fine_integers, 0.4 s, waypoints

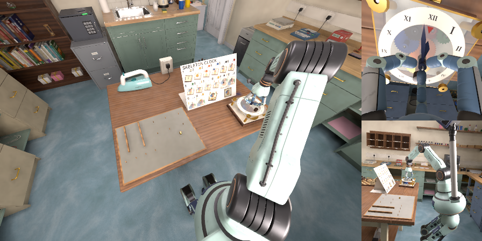R 350 -467 101, -1 -1 -100, -37 -93 1, 19, tips 0 -18 132, 16 9 132, -15 9 132. Base. Head -24 55. Camera 41 181 679, 52 -23 -82, -41 -91 0
35044,-46673,10065,30787,-5919,-88,1945,0,-1771,13169,1550,880,13244,-1544,852,13207,0,0,0,-4200,9597

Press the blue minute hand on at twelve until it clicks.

35050,-46660,10791,30786,-5920,-88,2013,0,-1829,13266,1584,887,13240,-1551,817,13199,1,4,1,-4180,9584
